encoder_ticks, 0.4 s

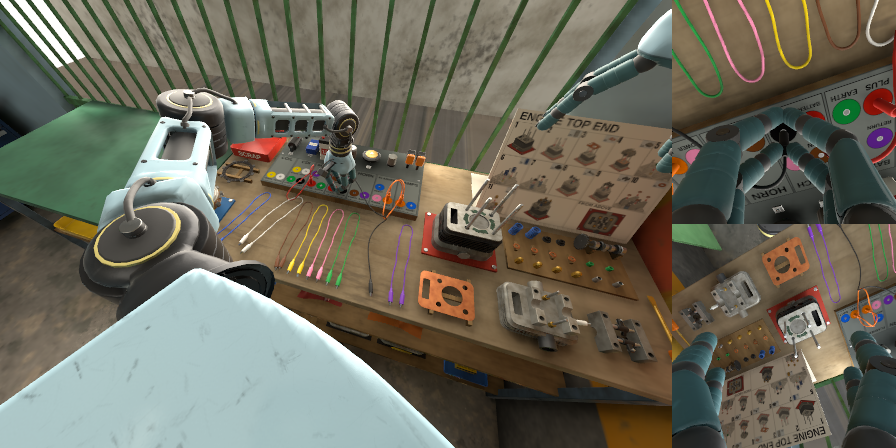R joints 126 -11 -126 24 -38 107 121, 547 -25 1228, 0 0 -100, 0 100 0, 112, tips 19 -66 131, 19 66 131, -19 66 131, -19 -66 131. L joints 87 65 -102 86 -93 75 117, 502 402 886, 2 4 -100, -10 99 3, 0, tips 19 5 132, 19 -7 132, -19 -8 131, -19 10 132. Torso joints 709. Base. Head 43 54. Camera 106 50 1400, 43 40 -81, 68 -74 0
3480,1918,610,2318,1619,3267,3430,112,19,-66,131,19,66,131,-19,66,131,-19,-66,131,3038,2786,887,3023,993,2898,3382,0,19,5,132,19,-7,132,-19,-8,131,-19,10,132,709,0,0,2048,2533,2659

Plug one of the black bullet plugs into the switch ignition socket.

3465,1899,607,2276,1615,3282,3418,112,19,-66,131,19,66,131,-19,66,131,-19,-66,131,3020,2687,888,2862,1068,2987,3304,0,19,1,130,19,-1,129,-19,-2,129,-19,2,130,709,0,0,2048,2533,2659
